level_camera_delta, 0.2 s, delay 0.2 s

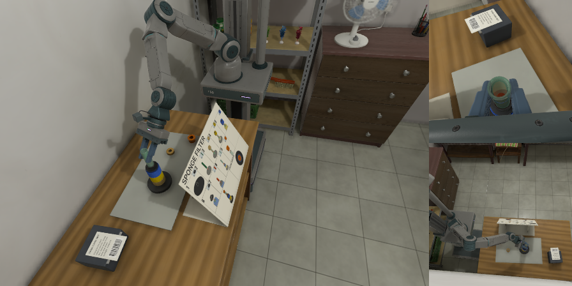R -310 629 502, -40 70 -60, -84 -1 54, 26. Base. Camera 824, -7 75 66, 100 9 0

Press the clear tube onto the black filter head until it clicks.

R499501500500500500515 B500500500
